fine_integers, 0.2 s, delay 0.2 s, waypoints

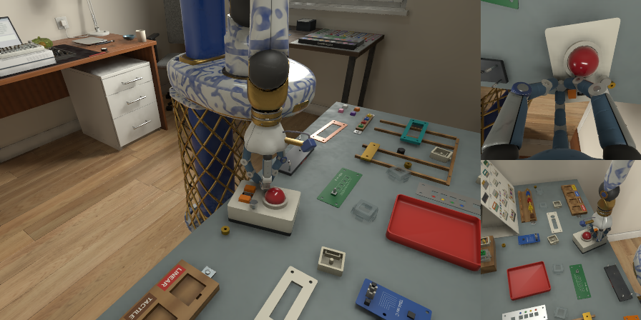R 324 -185 68, -1 0 -100, -11 -99 0, 12, tips 0 -14 145, 12 7 146, -14 6 146. Base. Camera 709 -555 480, -65 52 -56, 63 78 -2
32419,-18454,6848,-31357,1670,137,1242,0,-1364,14543,1176,740,14582,-1380,615,14626,0,0,0

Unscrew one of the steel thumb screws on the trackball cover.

32452,-18481,6877,-28422,-13238,81,0,0,-310,14019,-191,-268,13768,411,-26,13723,55,59,-1
